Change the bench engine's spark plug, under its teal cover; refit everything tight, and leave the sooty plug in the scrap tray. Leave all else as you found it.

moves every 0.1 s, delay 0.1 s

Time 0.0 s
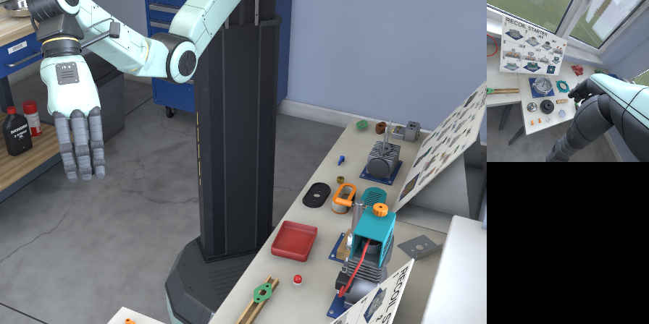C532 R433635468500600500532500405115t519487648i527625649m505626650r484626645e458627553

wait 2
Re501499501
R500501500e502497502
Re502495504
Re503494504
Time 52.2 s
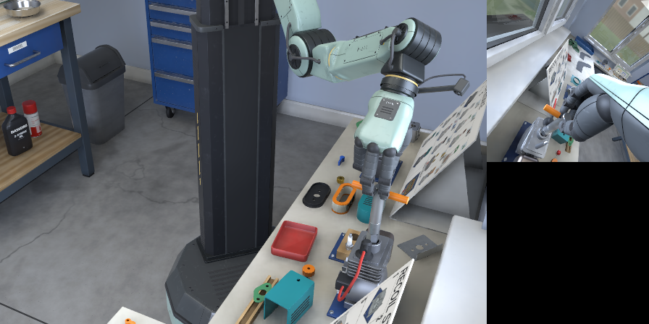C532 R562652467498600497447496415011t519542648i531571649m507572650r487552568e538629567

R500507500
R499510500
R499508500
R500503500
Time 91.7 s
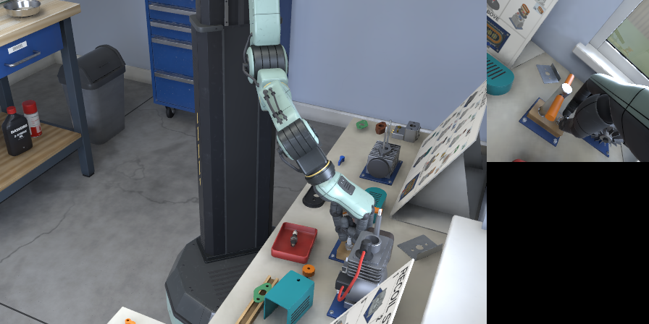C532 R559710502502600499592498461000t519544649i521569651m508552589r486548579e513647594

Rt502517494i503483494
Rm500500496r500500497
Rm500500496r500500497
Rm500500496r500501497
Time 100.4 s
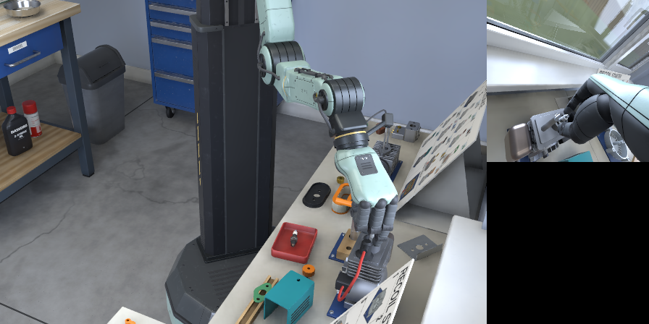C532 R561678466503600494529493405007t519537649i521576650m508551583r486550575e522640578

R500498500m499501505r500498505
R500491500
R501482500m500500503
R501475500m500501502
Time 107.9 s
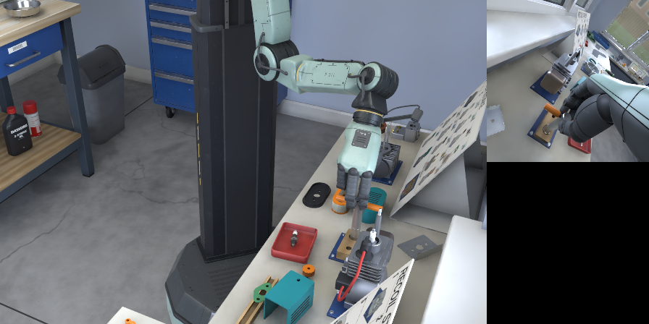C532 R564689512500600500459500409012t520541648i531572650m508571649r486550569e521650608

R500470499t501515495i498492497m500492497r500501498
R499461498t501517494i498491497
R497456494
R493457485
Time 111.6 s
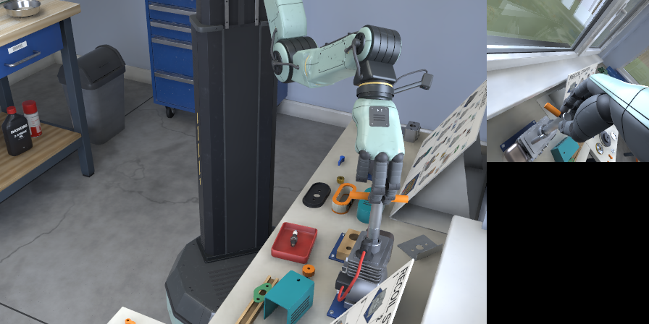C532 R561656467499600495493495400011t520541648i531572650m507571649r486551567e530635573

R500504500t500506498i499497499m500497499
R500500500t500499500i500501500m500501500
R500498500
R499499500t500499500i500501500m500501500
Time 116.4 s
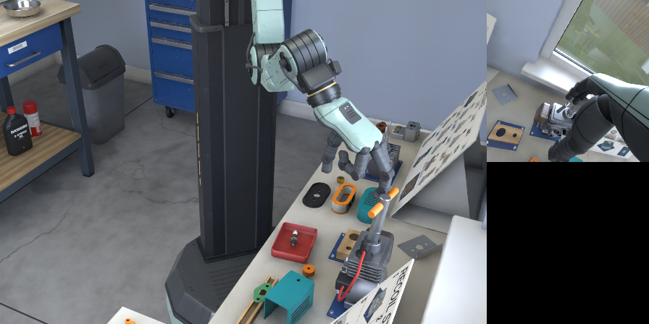C532 R554660486500600500576500435101t519496648i531616650m508616650r487548580e515641578

R522500471500494500500
R515500460500493500500
R498501455500493500500
R477500460499493500500m500502500
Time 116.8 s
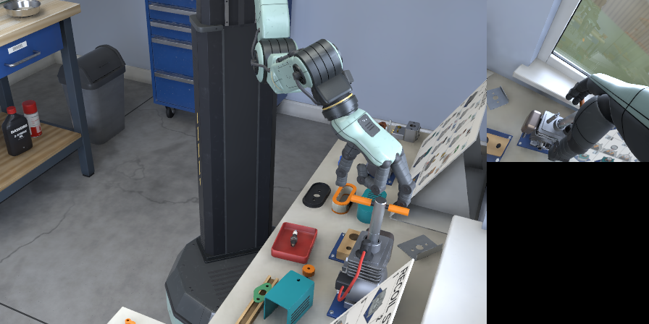C532 R560661473500600500582500442101t519496648i531616650m508616650r487548580e518634568

R462499473499494500500
R456498492499494499500
R458498510499493499500
R470500527500493500500
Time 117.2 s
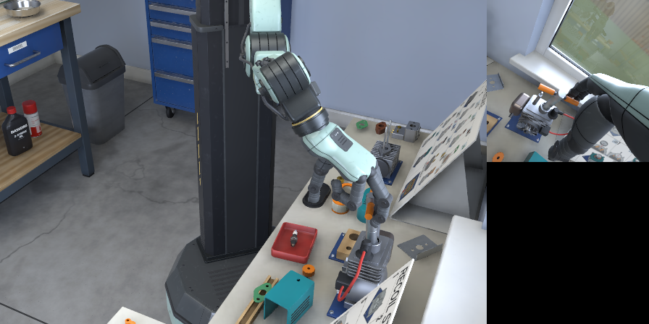C532 R542660465501600500588499453103t519496648i531619650m508618650r487548580e510627558

R485500537500494501500m500499500
R505501538500493501500i500497500
R523501531501492500500i500497500
R536500514501493500500
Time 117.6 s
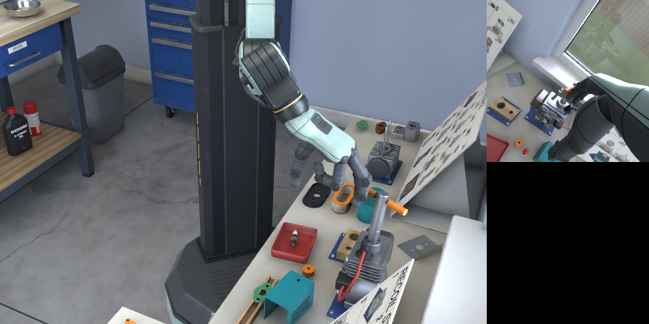C532 R542660481501600499593499462101t519496648i530615650m508617650r487548580e510635568

R541500497501493501500
R536500478501493500500i501501500
R526502465501493500500
R509500461500493500500i500501500
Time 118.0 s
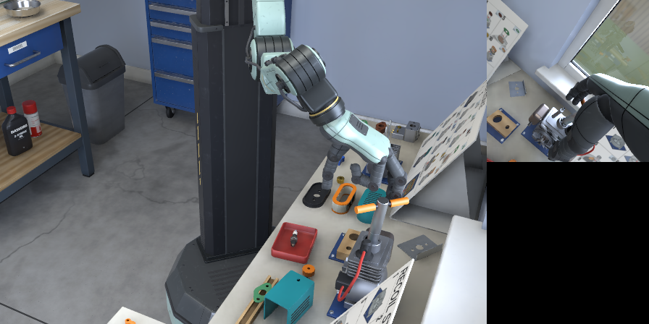C532 R557661473500600500596500473101t519496648i531616650m509616650r487548580e516627558

R493499463499494500500
R480499468499495499500m499501499
R467498476499495499500
R459499489499494500500m499501500
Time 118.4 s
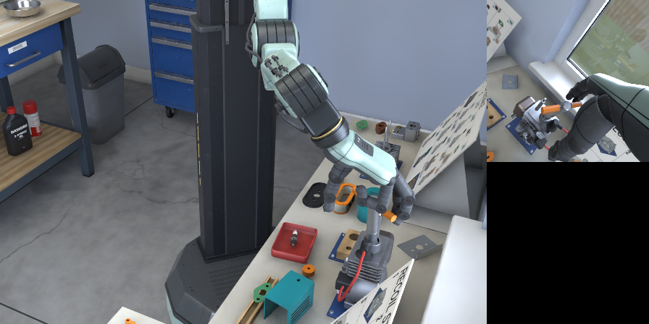C532 R550661459500600501598500482102t519496648i531616650m508618649r487548580e513613544

R460499507499493500500m499500500
R469500523500493500500
R484500535500493500500m500499500
R503500538500493501500
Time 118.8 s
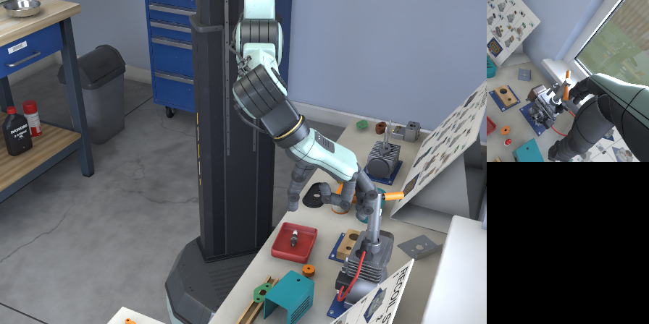C532 R536660467501600499600499493102t519496648i530617650m507618649r487548580e507619549

R523501531501493501500
R536501518501493500500
R542501499501493500500i501500500
R539501484501493500500m501501500
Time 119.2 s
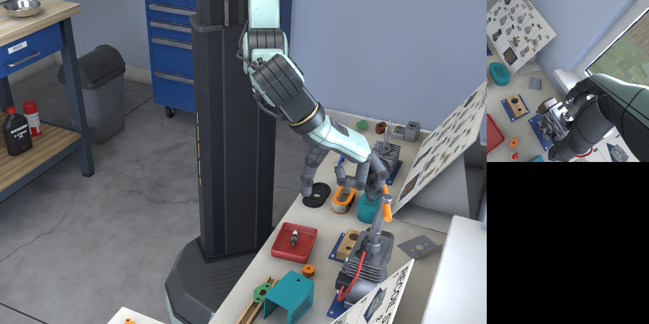C532 R550661475501600500600499503101t519496648i531616650m508615650r487548580e513622553

R526500476500494500500m501502500
R515500473500496500500t500502500i500499500m500499500
R506499475500497500500t500506500i500496500m500495500
R500498477499497500500t500509500i500492500m500491500
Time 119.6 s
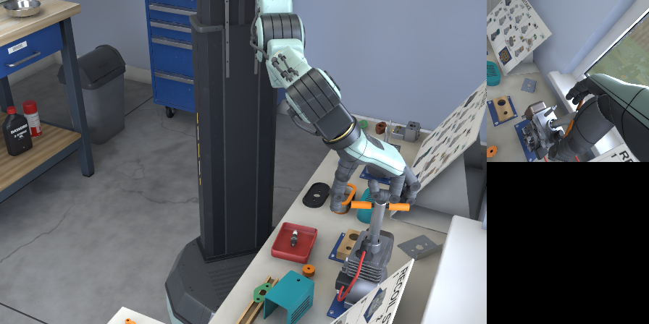C532 R558661464500600501599500511097t519498649i531614650m509615650r487548580e518607540

R497499484499501500500t500510500i500490500m500489500
R498499494499510500500t500506500i500490500m499500500
R499501503499517500500t500505500i500495500
R500501506499518500500t500502500i499500500m499498500
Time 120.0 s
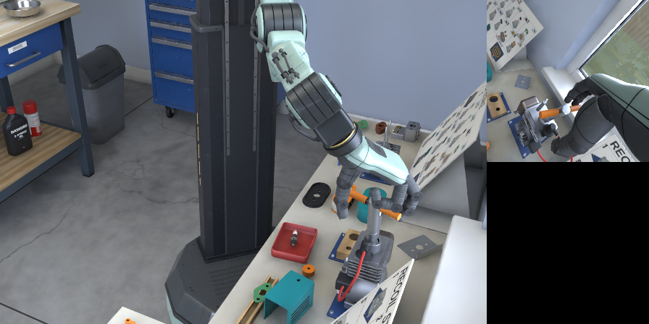C532 R557661460500600500600500499080t519507648i531603650m508610650r487548580e517608541

R500500506500518500500t500511500i499497500m500490499r500500498
R501500505500521499500t501522499i499491500m500484499r500500496
R503501506500526499500t502531496i499485499m500484498
R505502507500529500500t500493500i501502500m500501501r500500502
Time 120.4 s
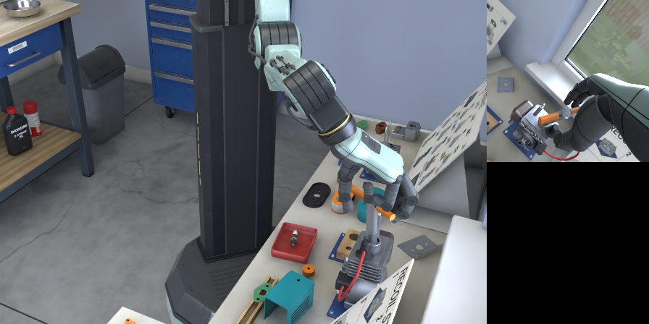C532 R557661463500600500596499471056t520523648i530597650m508598649r487548577e517618549

R506501507500531500500
R508500506500533500500m500508501
R509501505500534500500
R509501504500531500500
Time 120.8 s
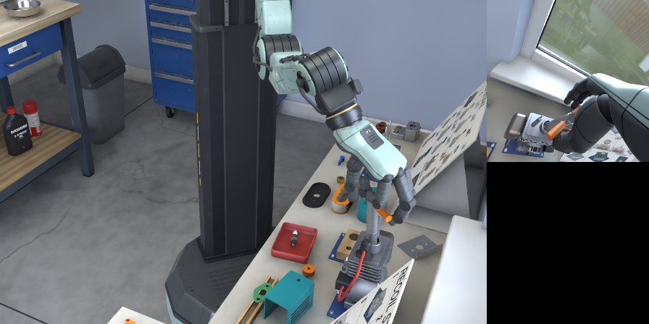C532 R561661466501600500565499424071t519511649i531602650m508602650r487548580e520632565

R508501504500524500500t500499500
R504500502500513501500
Rm500499500
R500500500500500500500
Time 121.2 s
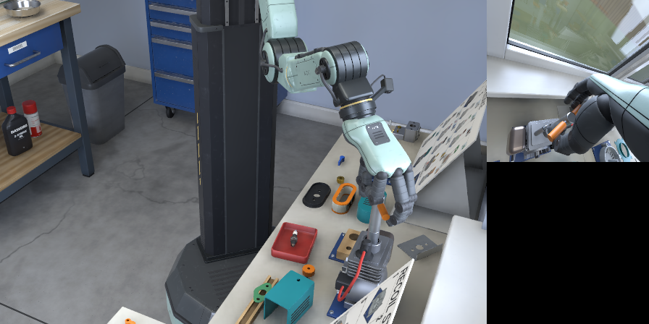C532 R563661467500600500546500411072t519510649i531602650m508602650r487548580e523634569

hold
R500500500500503500500
R501500500500513500500
R501500499500523500500
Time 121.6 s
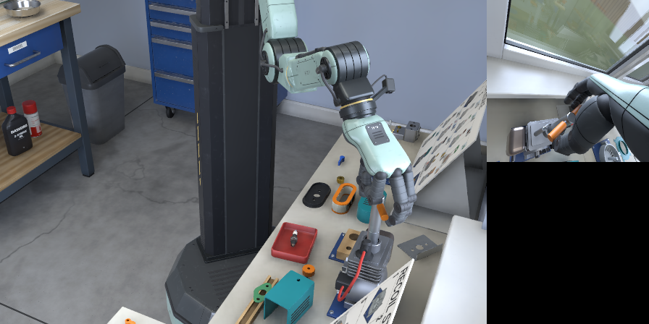C532 R563661466501600500541500409072t519510649i531602650m508602650r487548580e523634569

R501500499500529500500
R501500499500531500500
R500500498500530501500
R500500498500528501500
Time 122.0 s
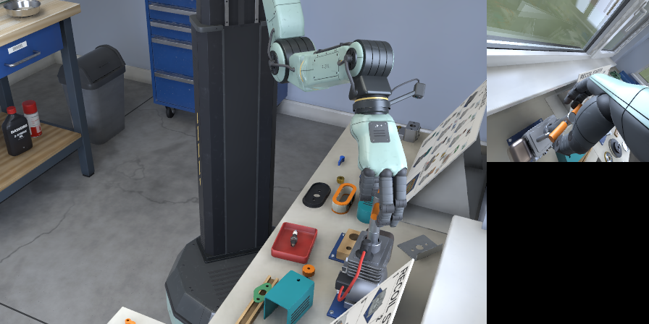C532 R563661466501600500499500400072t518510648i531602650m508602650r487548580e528635571

R500500499500526501500t503501500
R500500499500523501500
R500499499500519500500t506501501
R500499500500516500500t507501501
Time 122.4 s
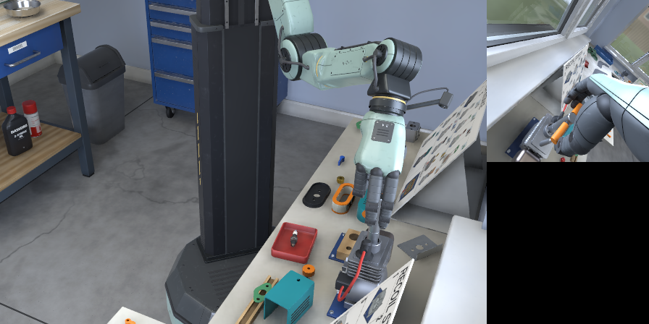C532 R563661465501600500461500408073t515510648i531602650m510603650r487548580e535631569

R500499500500514501500t508502501m498498500
R500500500500510501500t510502501m497498500
R500499500499506501500t509503501i500499500m497498500
Rt509508501i500496500m497495500r500500498
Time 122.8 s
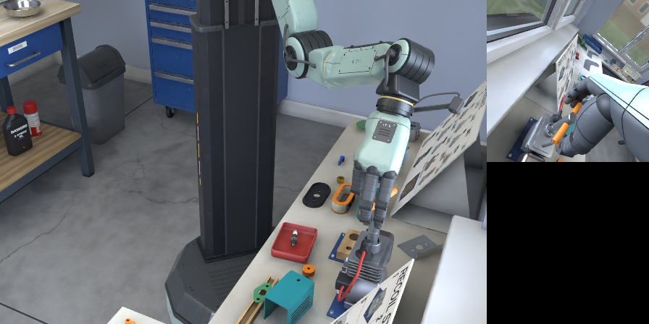C532 R563661465501600500451501413074t511509648i531602650m511604650r487548580e537629567

Rt509515500i499493500m497492499r500500496
R499500500500504500500t509520499i499492499m497489498
Rt509517499r500500496
Rt509510500i500501500m497492499r500500497
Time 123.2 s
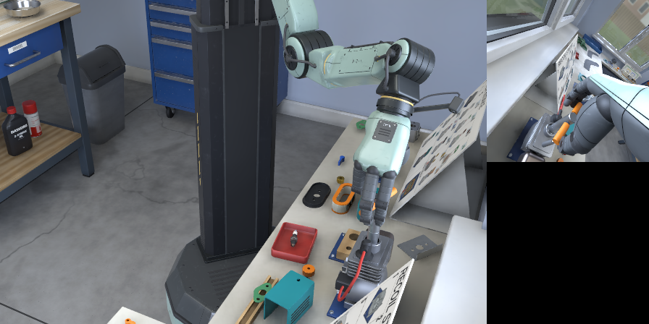C532 R563661465501600500451501413065t510515648i530594650m511604650r487548576e537629567

R500499500t510504501i500504501m497494500r500500497
Rt510503501i500505500r500501497
R498498502500495500500t510502501i500503500m497495499r500500499
R496497503500482500500t510498501i501504500m497497499r500500503
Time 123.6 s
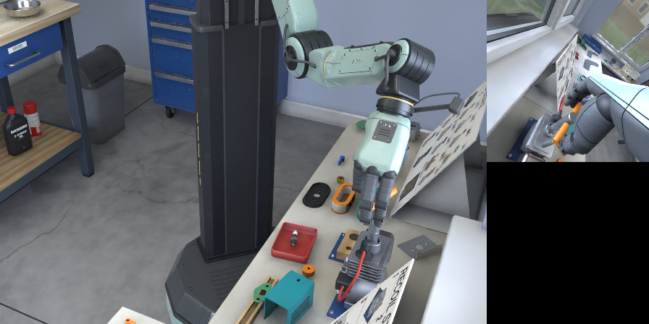C532 R563661465501600500452501412067t511514648i530597650m511604650r487549572e537629567

R496496503499473500500t507495501i501505500m498500500r500499507
R498495502499468500500t503495500i500505500m499502500r500500507
R499497501500466500500i500503500
R500498500500465500500t500498500
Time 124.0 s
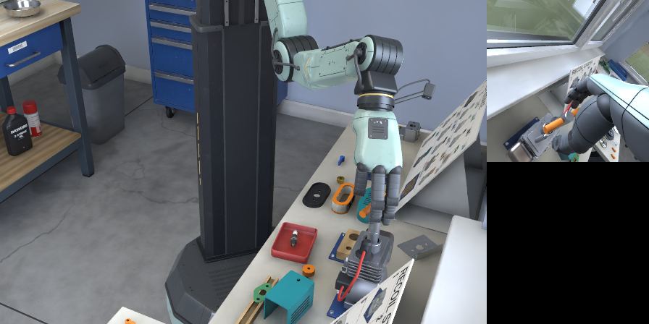C532 R561659466500600500501500400075t520509648i531603650m509603650r487548579e528634571

R500498500500464500500
R500497500500464499500
R499497500500464499500
R499497500500465499500t500502500i500498500m500498500
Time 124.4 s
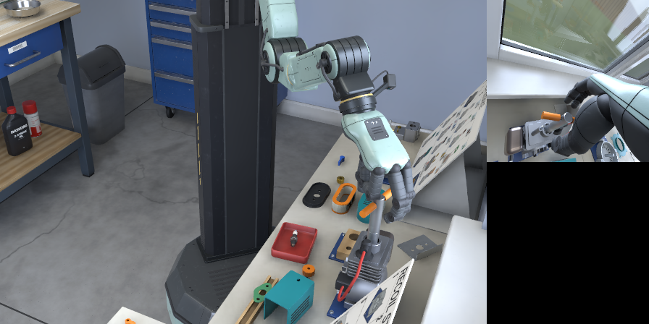C532 R561658466500600500554500416076t519508649i531603650m509604650r487549580e522633567

R500497499500472499500t500506500i500495500m500495500
R501498500500480500500t500509500i500491500m500492500
R501499500501487500500t500511500i500490500m500490500
R500500501501493499500t500504500i500495500m500495500
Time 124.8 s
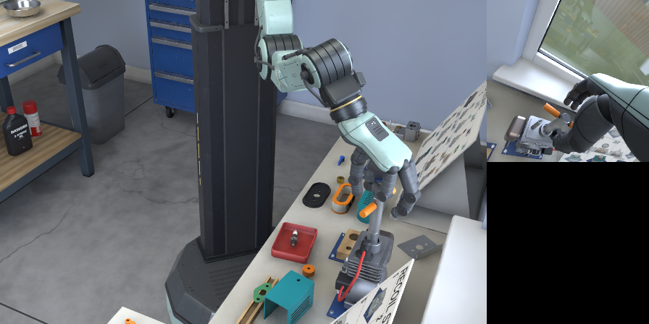C532 R561658466500600500579500438059t520517649i531595650m509596650r487549580e520629561

R500499500500497499500t500503500i500495500m500495500
Rt500503500i500495500m500495500
R500500500i500495500
Rt500504500i500495500m500495500
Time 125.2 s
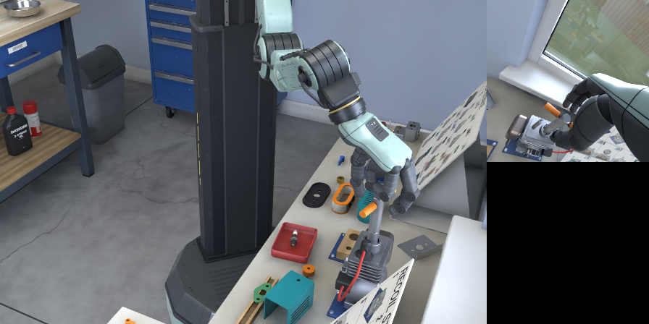C532 R561657466501600500580499441050t520520649i531589650m508590650r487549580e520628560

Rt500504500i500495500m500495500
Rt500504500i500495500m500495500
Rt500504500i500495500m500495500
Rt500504500i500495500m500495500
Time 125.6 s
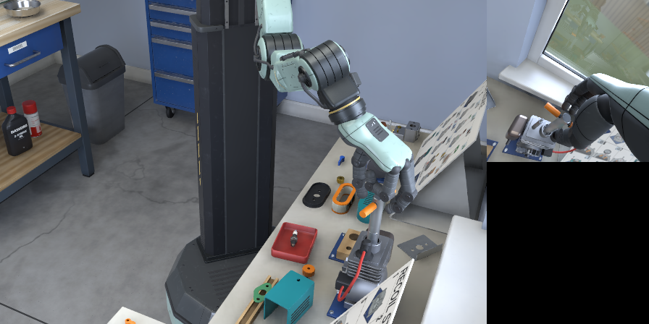C532 R561657466501600500580499440039t520525649i531583650m508584650r487549580e519628560

Rt500505500i500495500m500495500
Rt500505500i500495500m500495500
Rt500505500i500495500m500495500
Rt500505500i500495500m500495500
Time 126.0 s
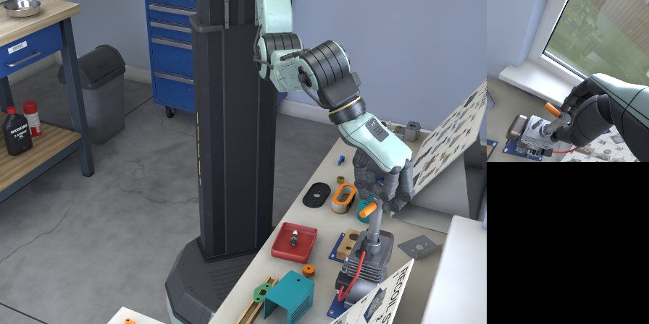C532 R561657466501600500580499440026t520531649i531576650m508577650r487549580e519628560

Rt500505500i500495500m500495500
Rt500505500i500495500m500495500
Rt500505500i500495500m500495500
Rt500505500i500494500m500495500
